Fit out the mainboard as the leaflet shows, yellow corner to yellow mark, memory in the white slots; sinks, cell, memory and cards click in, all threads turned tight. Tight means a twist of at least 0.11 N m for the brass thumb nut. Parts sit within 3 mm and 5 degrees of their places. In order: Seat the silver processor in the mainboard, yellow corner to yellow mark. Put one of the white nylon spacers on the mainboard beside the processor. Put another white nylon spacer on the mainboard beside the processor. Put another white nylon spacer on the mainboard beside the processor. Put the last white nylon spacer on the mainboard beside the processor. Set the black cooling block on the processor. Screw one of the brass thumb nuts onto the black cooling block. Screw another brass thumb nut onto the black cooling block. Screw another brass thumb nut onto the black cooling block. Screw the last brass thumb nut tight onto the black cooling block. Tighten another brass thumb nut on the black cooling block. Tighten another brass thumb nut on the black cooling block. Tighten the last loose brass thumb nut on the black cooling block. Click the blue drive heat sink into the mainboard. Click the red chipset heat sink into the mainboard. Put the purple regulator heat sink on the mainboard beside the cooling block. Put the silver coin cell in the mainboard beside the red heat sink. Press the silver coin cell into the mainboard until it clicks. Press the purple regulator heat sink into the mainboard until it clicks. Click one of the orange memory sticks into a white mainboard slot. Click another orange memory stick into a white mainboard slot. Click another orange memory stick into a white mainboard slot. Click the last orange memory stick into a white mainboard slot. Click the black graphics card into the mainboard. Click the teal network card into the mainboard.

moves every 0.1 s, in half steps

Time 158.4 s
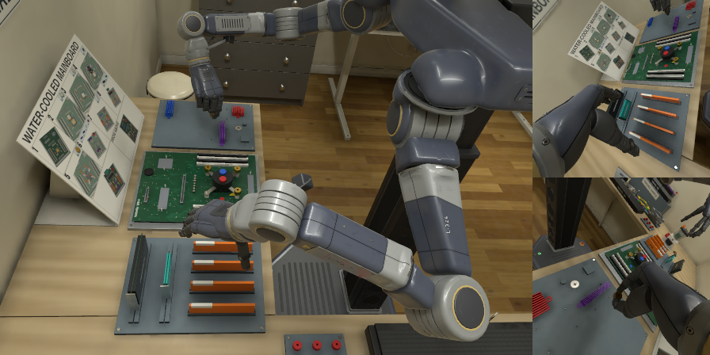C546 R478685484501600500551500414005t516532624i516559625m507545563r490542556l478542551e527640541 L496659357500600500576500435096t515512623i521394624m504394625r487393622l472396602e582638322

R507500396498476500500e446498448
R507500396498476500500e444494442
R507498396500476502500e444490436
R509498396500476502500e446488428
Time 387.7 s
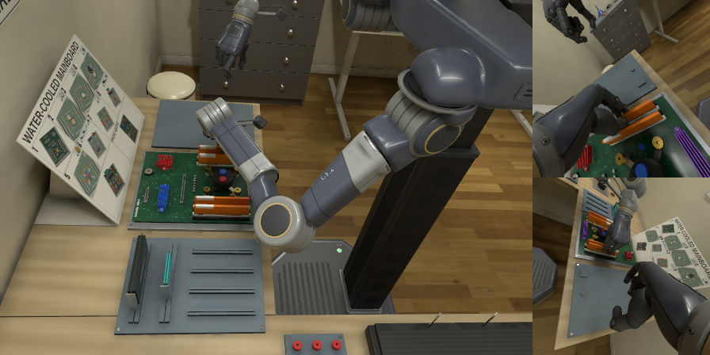C546 R492666511500600500457500410032t515515609i516580609m506544574r490540566l479539560e569600568 L488692458503600505509505401000t515460624i524446626m506445625r490457556l478458551e524649362

L502502498
L502504500
L502506498
L502506498
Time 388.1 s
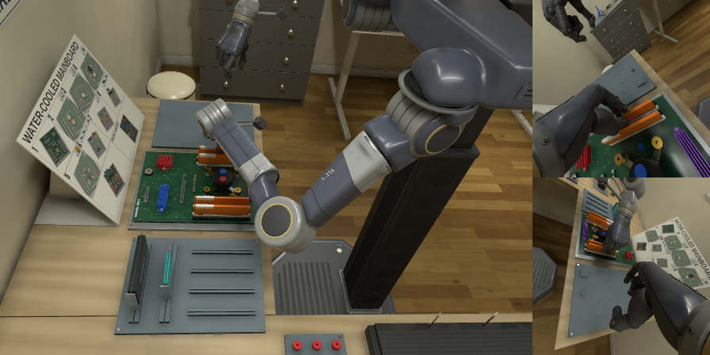C546 R492666511500600500457500410032t515515609i516580609m506544574r490540566l479539560e569600568 L488693459503600506510505401000t515460624i524446626m506445625r490457556l478458551e524649362

hold
hold
L502510498
L502516496
L500520496e502502500
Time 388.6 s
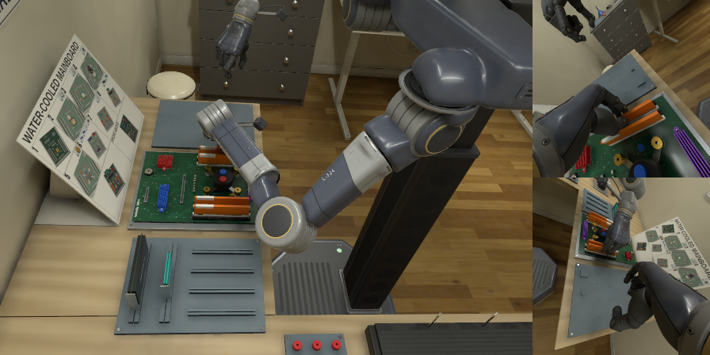C546 R492666510500600500457500410032t515515609i516580609m506544574r490540566l479539560e568600568 L488693459503600506510506401000t515460624i524446626m506445625r490457556l478458551e525649362

L500526496500500498500e502502502
L502530496t509448460i491531482
L502532494
hold
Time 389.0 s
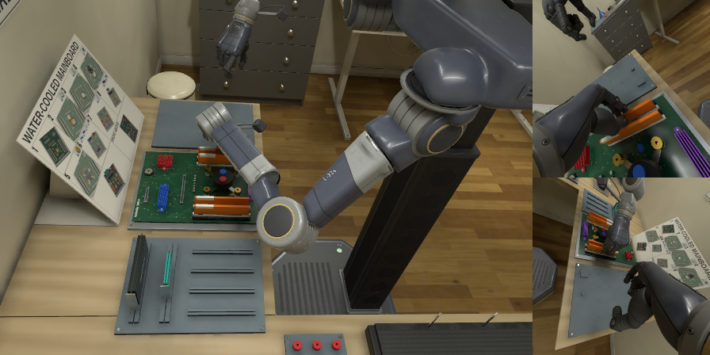C546 R492666510500600500457500410032t515515609i516580609m506544574r490540566l479539560e568600568 L488695458503600507510506401000t515459624i525446626m506445625r490457556l478458551e525649362

hold
hold
L502526496496502500500
hold
L504528496
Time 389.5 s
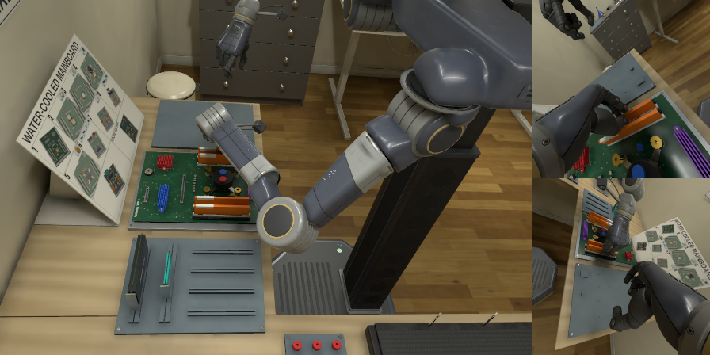C546 R492666510500600500457500410032t515515609i516580609m506544574r490540566l479539560e568600568 L488695459503600507509506401000t515459624i525446626m506445625r490457556l478458551e525649363

L504530496498500502500
L504532494
L504532494496502500500
hold
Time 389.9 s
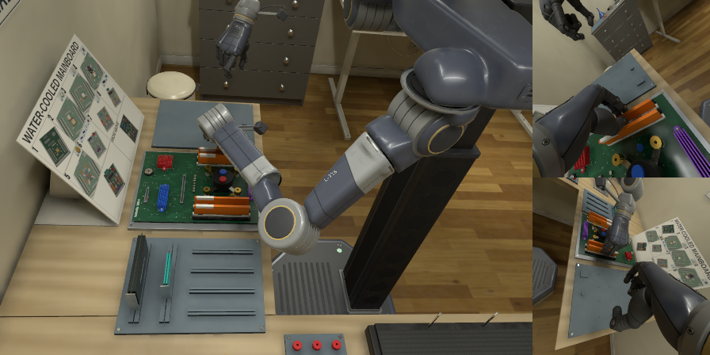C546 R492666510500600500457500410032t515515609i516580609m506544574r490540566l479539560e568600568 L488695459501600507509507401000t515459624i525446626m506445625r490457556l478458551e525650362

hold
hold
L502524494500500500500
L502516494504500500500
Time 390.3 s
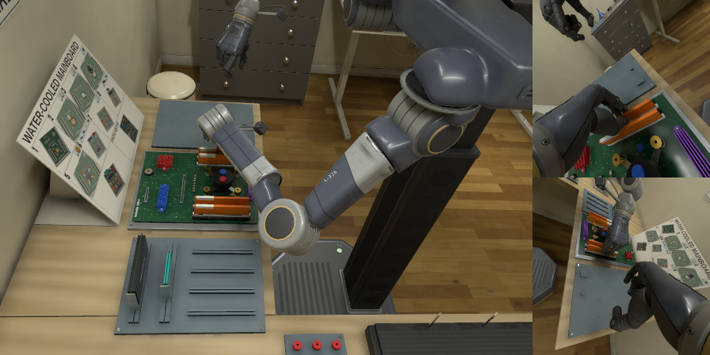C546 R492666510500600500457500410032t515515609i516580609m506544574r490540566l479539560e568600568 L488695459501600508509508401000t515459624i525446626m506445625r490457556l478458551e526650362

L502508496504502500500
L502502498504502500500
L502500498504500500500
L502498498
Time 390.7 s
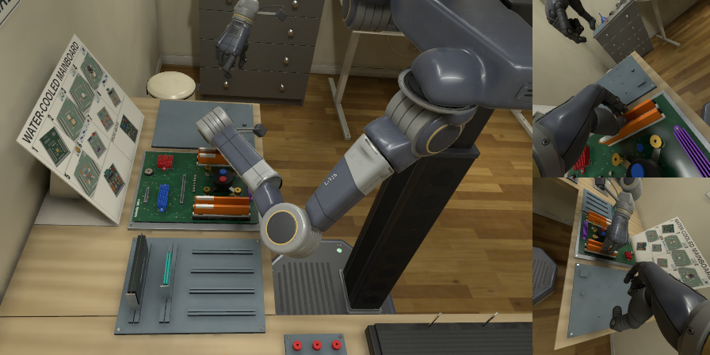C546 R491666511500600500457500410032t515515609i516580609m506544574r490540566l479539560e568600568 L488694458502599511509511401000t515459624i525446626m506445625r490457556l478458551e527651361

hold
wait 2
L502498500t504470485i495517493m499514492
Lt500501500i500501500m500501500
L502496502t500501500i500499500m501499500
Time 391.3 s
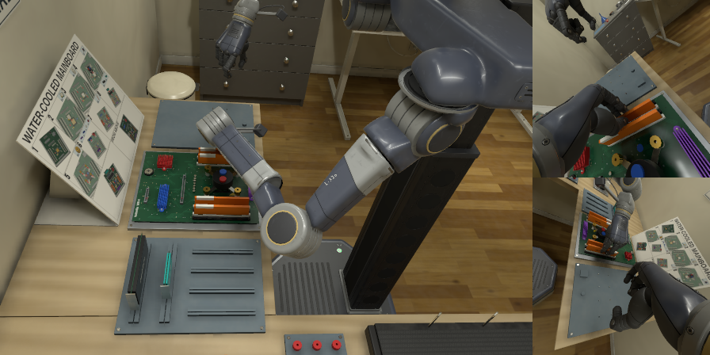C546 R492666511500600500457500410032t515515609i516580609m506544574r490540566l479539560e569600568 L488694459502599511509511401001t515461624i524445627m504444625r490457556l478458551e527651361

L500496502t500502500i500498500m501498500
L502494502t500502499i500496499m500497499
L502490500t500506499i500493499m500493500r500501502l500501501
L502486498i499495499m501495500r500500504l501503503
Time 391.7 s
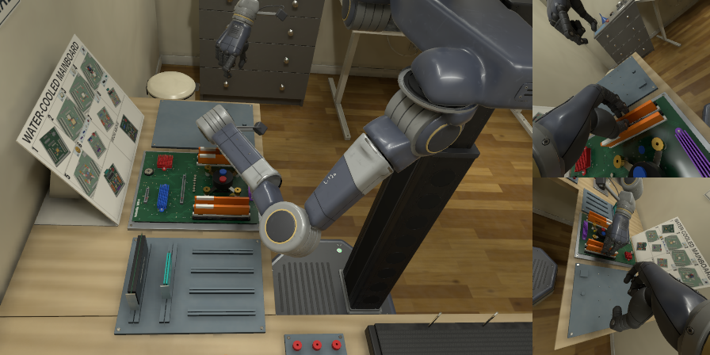C546 R492666511500600500457500410032t515515609i516580609m506544574r490540566l479539560e569600568 L488693459501599511509511401010t515465624i525441626m506440625r490457556l478459551e527651361

L502482498t500503500i499498499m501499500r500501504l501502505
L502478498t500500501i499501500r500503504l500501503
L502480498i500501500m500502500r500502504l500500502
L504488498r500501505l500500502
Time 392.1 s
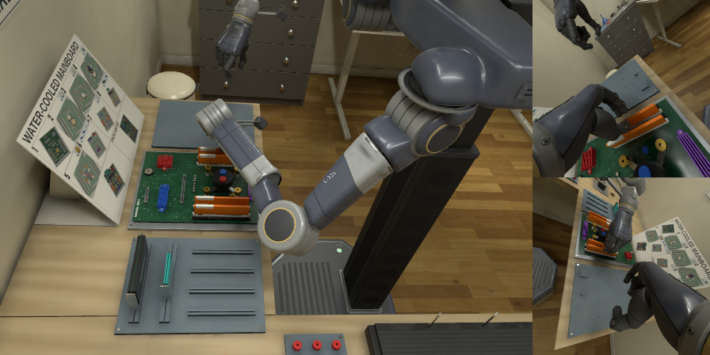C546 R492666511500600500457500410032t515515609i516580609m506544574r490540566l479539560e569600568 L488689459501599511509511401014t515468624i524439625m506439625r490460562l478461556e526649361

hold
L502498498l501500502
hold
Ll500500502
Ll500500502
L502498498t500504500i500496500m500495500
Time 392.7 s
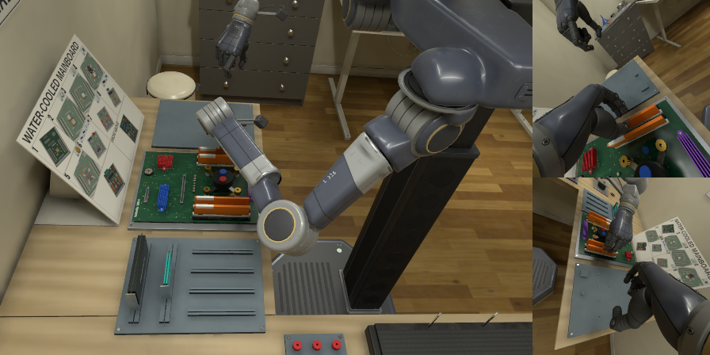C546 R492666511500600500457500410032t515515609i516580609m506544574r490540566l479539560e569600568 L488688459502599511509511401013t515467624i524439625m506439625r490460566l478461559e526649361

L502488498t500508500i500492500m500491500
L502476496
L498466484500494500500e494486486
L491464468500486500500t500502500i500498500e501486474
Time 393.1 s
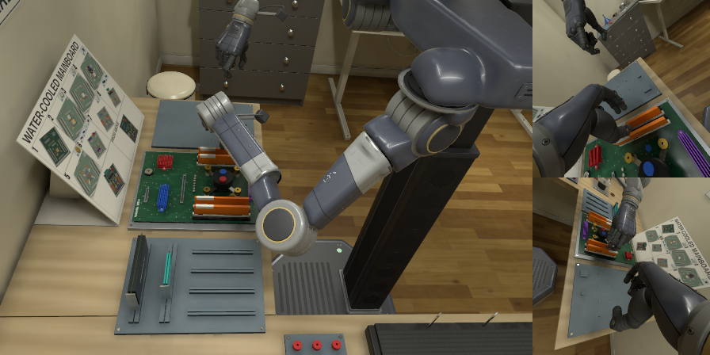C546 R492666511500600500457500410032t515515609i516580609m506544574r490540566l479539560e569600568 L487683457501599511512511401029t515475624i524431625m506431625r490460566l478461560e525647359

L480478439498472500500e521496457
L471492413498460498500
L469498401498456496500
L467498401498456498500
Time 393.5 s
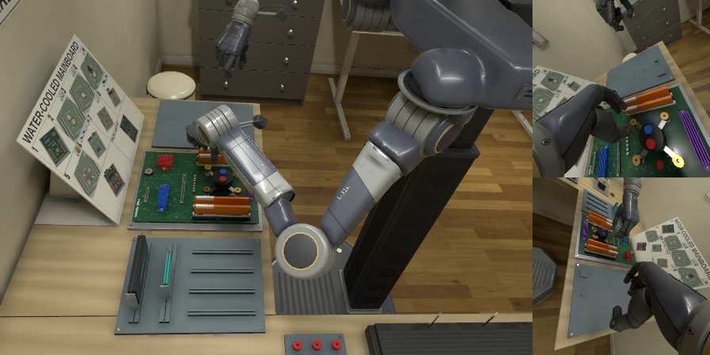C546 R492666510500600500457500410032t515515609i516580609m506544574r490540566l479539560e569600568 L481681438499600510540509409030t515475624i524431625m506431625r490460566l478461560e533649349

L467498403496456498500e547504461
L467498401496456498500e543500465
L467500401496456498500e541502471
L467500403496456496500
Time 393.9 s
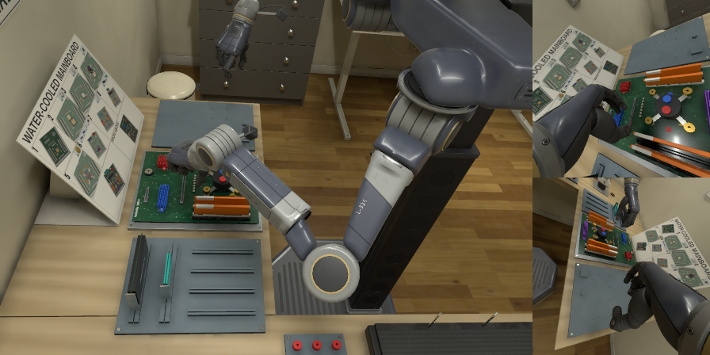C546 R492666510500600500457500410032t515515609i516580609m506544574r490540566l479539560e569600568 L472681414499600507572506431030t515476624i524431625m506431625r490460566l478461560e545650340

L467498403496456498500
L467498401496456498500
L467498401498456498500
L467500401496456498500e516494486
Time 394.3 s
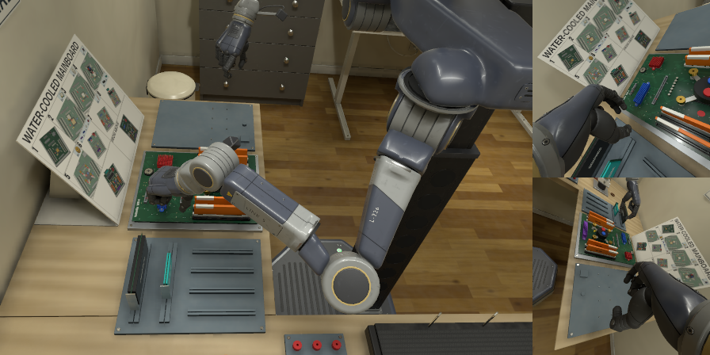C546 R492666510500600500457500410032t515515609i516580609m506544574r490540566l479539560e569600568 L465681395498600505589504455030t515476624i524431625m506431625r490460566l478461560e551651338

L467498401496456498500e510490486
L465498401496456498500e504492490
L465498403496456498500e500494494
L467500405496456498500e496492494
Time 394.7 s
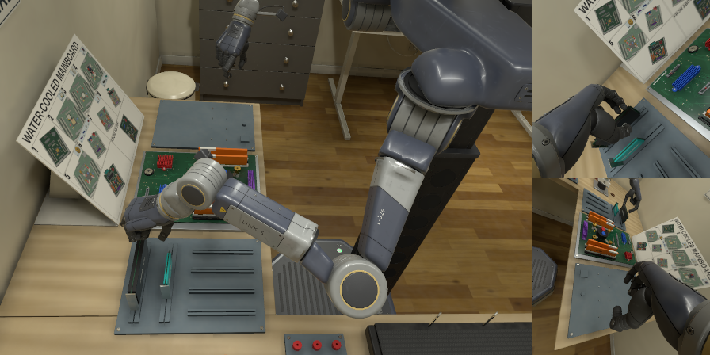C546 R492666510500600500457500410032t515515609i516580609m506544574r490540566l479539560e569600568 L457681373499600502599501487030t515476624i524431625m506431625r490460566l478461560e552649335

L471502413498460498500e494492496
L476506427498466500500e492494498
L487514456498480500500
L498518486498494500500
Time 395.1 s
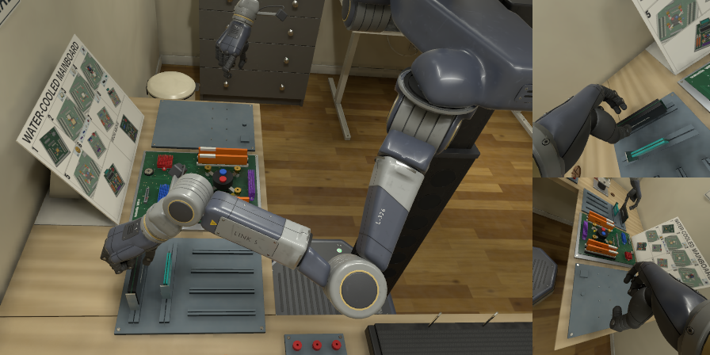C546 R492666510500600500457500410032t515515609i516580609m506544574r490540566l479539560e569600568 L453683360500600501600500508030t515476624i524431625m506431625r490460566l478461560e551648335

hold
L502502502
hold
L502500500
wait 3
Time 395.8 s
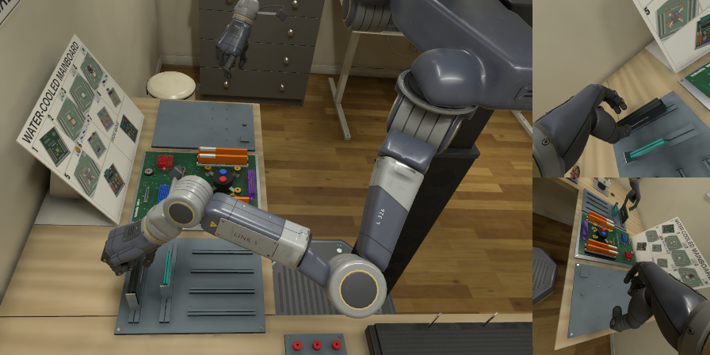C546 R492666510500600500457500410032t515515609i516580609m506544574r490540566l479539560e569600568 L453684360500600500600500507030t515476624i524431625m506431625r490460566l478461560e551649335

L502516504
L500534510
L498540512
L500540508
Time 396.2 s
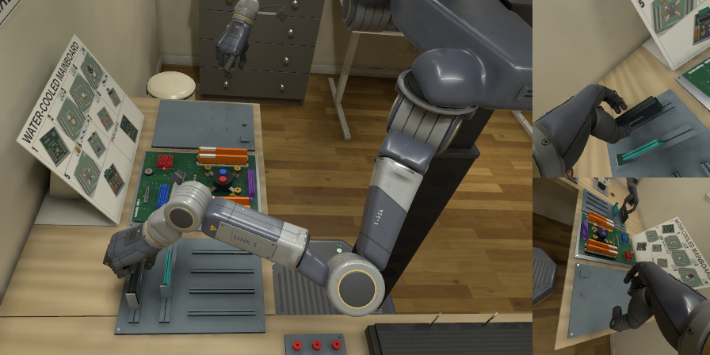C546 R492666510500600500457500410032t515515609i516580609m506544574r490540566l479539560e569600568 L452690362500600500600500507030t515476624i524431625m506431625r490460566l478461560e552651337

L502534506
L502526502
L502512500
L502504500
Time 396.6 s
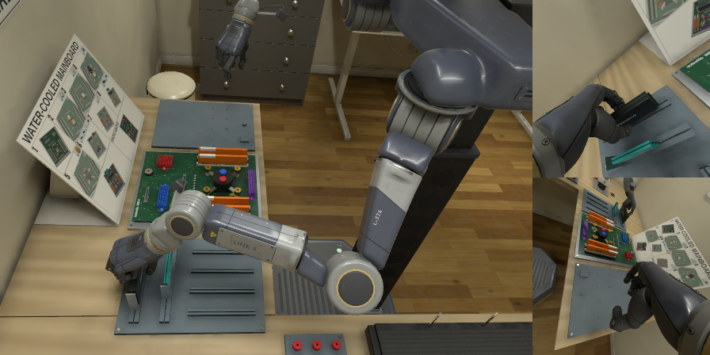C546 R492666510500600500457500410032t515515609i516580609m506544574r490540566l479539560e569600568 L452696362500600500600500507030t515476624i524431625m506431625r490460566l478461560e553654339

hold
Lr500500501
Lt500495500i500504500m500504500
Lt500494500i500505500m500505500
Li500505500m500505500
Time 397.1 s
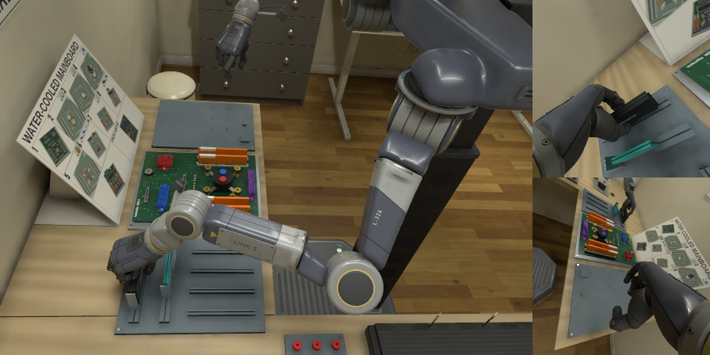C546 R492666510500600500457500410032t515515609i516580609m506544574r490540566l479539560e569600568 L452696362500600500600500507022t515471625i524435625m506435625r490460566l479461560e553654339

Lt500495500i500505500m500505500
Lt500496500i500505500m500505500
Lt500500499i500505500m500505500
Lt500501500i500505500m500505500
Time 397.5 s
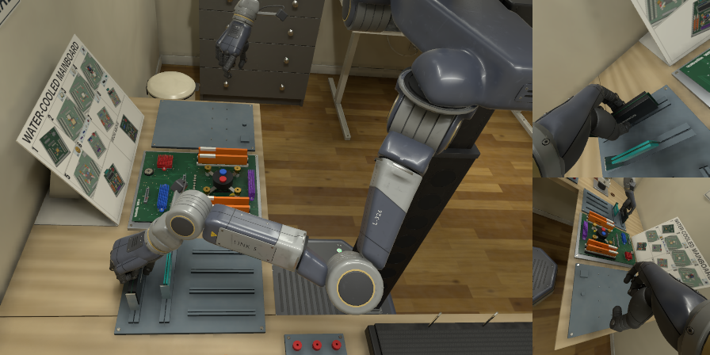C546 R492666510500600500457500410032t515515609i516580609m506544574r490540566l479539560e569600568 L452696362500600500600500507015t515470624i524440626m506440626r490460566l479461560e553654339

Li500505500m500501500
Lt501491498i499503499m500503499r500500499l500500499
Lt502482495i498505498m499505497r500500497l501500497
Lt502476491i498508496m499509495
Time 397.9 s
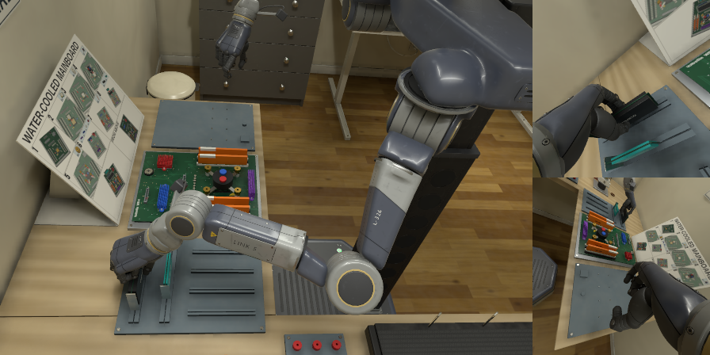C546 R492666510500600500457500410032t515515609i516580609m506544574r490540566l479539560e569600568 L452696363500600500600500507012t515467624i523441626m506441625r490460564l479461558e553654339

Lt502478492i498509496r500500497l501499497
Li498511496m500510496r500500497l501500497
Lr500500497l500500498
Li499511496r500500497l500500498
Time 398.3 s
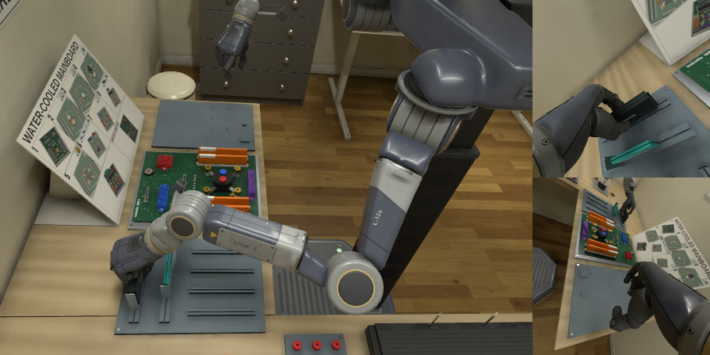C546 R492666510500600500457500410032t515515609i516580609m506544574r490540566l479539560e569600568 L452696363500600500600500507011t515467624i523441625m507441625r490460560l479461555e553654339

L502498500t503474490i498514495m499513494r500499497l500500498
L502492500t506458477i496522490m498521488l500499498
L502482500t509449465i495528485m498527483
L502464500t509448464r499499499l500499499e492484488
